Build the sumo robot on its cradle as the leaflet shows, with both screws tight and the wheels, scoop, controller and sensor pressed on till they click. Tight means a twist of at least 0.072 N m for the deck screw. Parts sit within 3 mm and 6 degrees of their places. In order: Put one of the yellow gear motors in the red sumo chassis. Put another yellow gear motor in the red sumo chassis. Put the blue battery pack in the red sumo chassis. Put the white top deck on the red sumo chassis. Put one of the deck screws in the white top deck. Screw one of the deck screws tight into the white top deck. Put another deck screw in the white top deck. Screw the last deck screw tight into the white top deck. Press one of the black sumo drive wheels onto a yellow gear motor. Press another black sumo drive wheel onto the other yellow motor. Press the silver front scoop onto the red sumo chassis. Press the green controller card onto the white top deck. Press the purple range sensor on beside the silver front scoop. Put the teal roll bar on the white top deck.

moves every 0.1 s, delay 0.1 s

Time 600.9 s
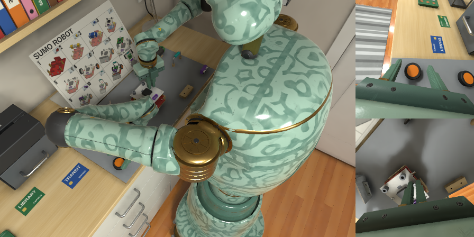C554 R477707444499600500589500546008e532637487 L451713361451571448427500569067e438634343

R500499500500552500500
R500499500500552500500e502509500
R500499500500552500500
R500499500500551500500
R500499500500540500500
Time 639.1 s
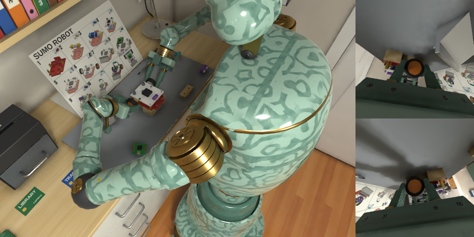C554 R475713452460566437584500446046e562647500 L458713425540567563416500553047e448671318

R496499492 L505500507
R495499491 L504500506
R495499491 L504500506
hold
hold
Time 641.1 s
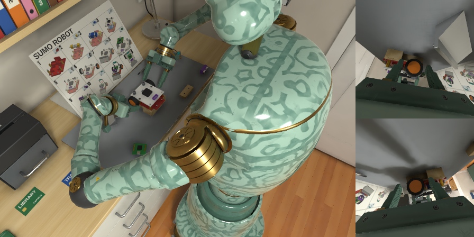C554 R477712453461569438585500447070e562644501 L457711423539569561416500554058e447669317

R509500504509484496500 L497499493494516505500
R509500505510484496500e484483498 L497499493493517506500
R510498505510484496500 L497497493494517506500
R510497505510484497500 L496497493494516506500
R510497506510484498500 L496498494495516507500
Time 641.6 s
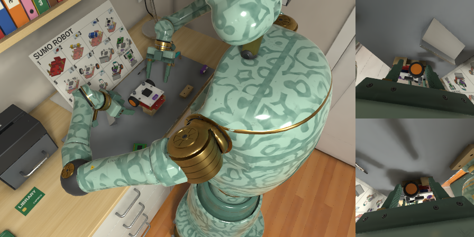C554 R482711457483580443596500472070e556637500 L455710418546579540435500576058e442661325

R511497506510483498500 L496497495495516507500
R511497506510484499500 L495497495496516508500
R510496506511484500500 L495497495496516508500
R510496507511484500500 L496497496496516508500
R511496507510484500500 L495496497497517508500
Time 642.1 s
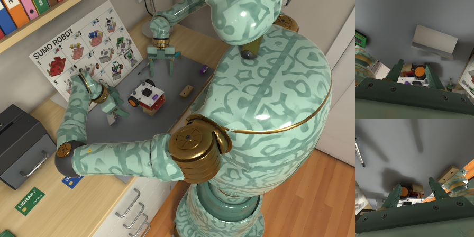C554 R487710461500590457600501502070e551629499 L452709415544588519460500592058e440653333

R511496507510484501500 L495497497498517508500
R510496506510484502500 L495497497498516509500
R510495506510484503500 L495497497499516509500
R510495507510484503500 L495497498500516508500
R510496507509484504500 L495497499500516508500
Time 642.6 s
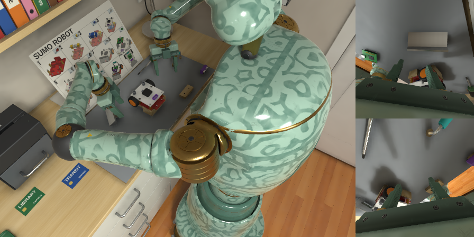C554 R493707464507597477595501532070e550622498 L449707414533594503491500600058e439645340

R509496506509484505500 L495497500500516509500
R508496507509484505500 L495497500501516509500
R508496507509485505500 L494497500501516509500
R508496506508485506500e511496503 L495498500502516508500
R508497505508484507500e513499504 L495498501503516508500
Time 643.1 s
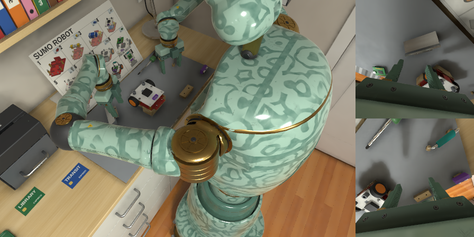C554 R497705468503600495581500559070e553616498 L446706413517599496521500598058e439639344

R508498505507484507500e516505506 L495498501503516508500
R507497505507484507500e517506506 L495499501503516508500
R506498505507484508500e518503505 L495500501504516507500
R505498505506484509500e522506506 L495498502505516507500
R506499504505485509500e522510505 L496500502505516507500
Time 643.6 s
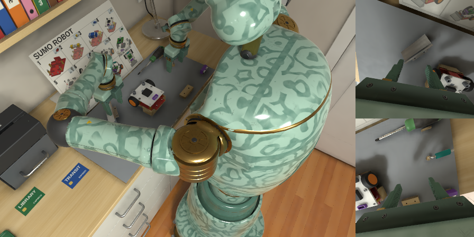C554 R501704471488599508559500581070e562617501 L443705414501600499550500586058e439635344

R505500504505485509500 L496501502505516507500
R503500503504484509500e524511504 L495500503506516506500
R504501502503485509500 L496501502507516506500
R503501501502491506500 L497501502507516506500
L497502502507516505500
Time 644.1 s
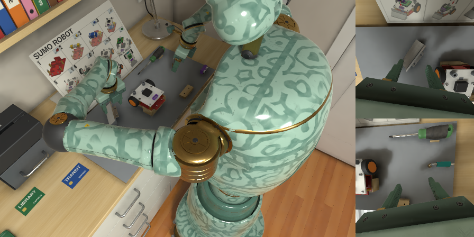C554 R503704473469595510533501595070e575622504 L441706416490599511574500567058e438635340

L496504502507516504500
L497504502508516504500
L498503502508516504500
L499504502507515503500
R500499500 L499503501505509502500
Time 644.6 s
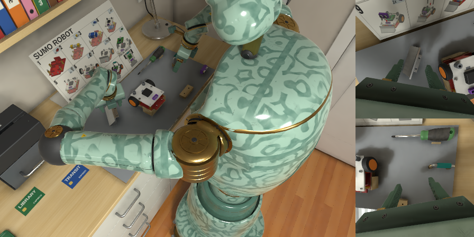C554 R504704473467594510530500595070e576623504 L439708417487595528591500541058e437637332

hold
hold
hold
L501503501500499500468
L501507501500498500500
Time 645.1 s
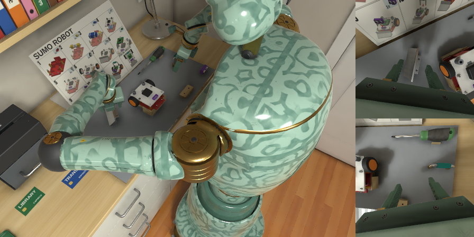C554 R504704473467594510530500595070e576623504 L439709417488594533594500534058e437639330

L501510501500498500500
L501511500
L500509499
L500506499
hold
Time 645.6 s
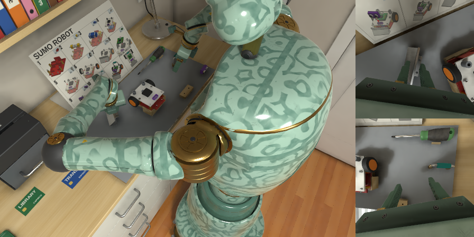C554 R504704473467594510530500595070e576623504 L439714418487594533593500536026e437642331

hold
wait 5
L500499500500500500474
hold
L501499500
hold
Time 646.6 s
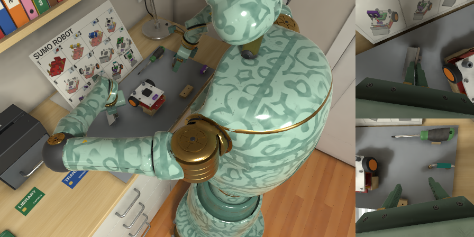C554 R504704473467594510530500595070e576623504 L439714418487594533593500536005e437642331

L500497500
L500492500
L501489499500495500500
L502491499500488500500
L503492500500483500500e500494508
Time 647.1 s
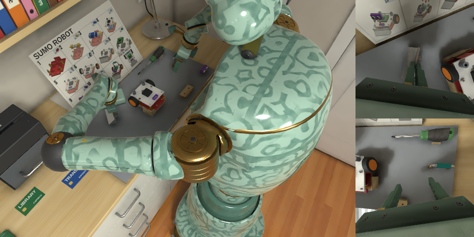C554 R504704473467594510530500595070e576623504 L439711418486594533592500539005e437641331

L504492500500482500500
L505491500499482501500
L506491500499481501500
L507491501500481500500
L507490501500482500500
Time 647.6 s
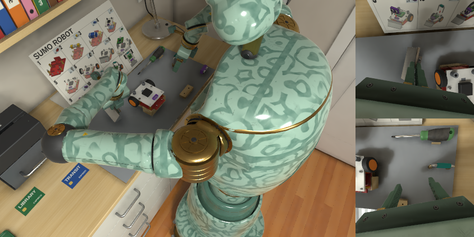C554 R504704473467594510530500595070e576623504 L441707418476594526574500567005e437638335

L508489500500482500500
L509489500500481501500
L511489500499481501500
L511488501499482500500
L511488501500482500500
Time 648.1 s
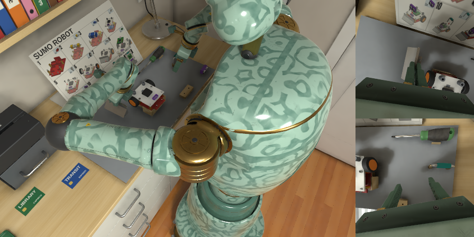C554 R504704473467594510530500595070e576623504 L446702418468594516546500589005e438636343

L512488501500482500500
L514488501500482500500
L515487501500481500500
L515488501499481501500
L516488501499482500500
